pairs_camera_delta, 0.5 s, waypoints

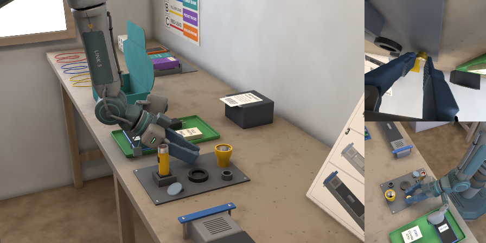R 29 81 1189, 83 48 29, -6 -43 90, 23. Camera 590, -2 -91 -41

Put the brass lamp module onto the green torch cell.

position x=-16 y=-76 z=-53 rotation rx=+0.1 ry=+0.0 rz=+0.1 grip=-4
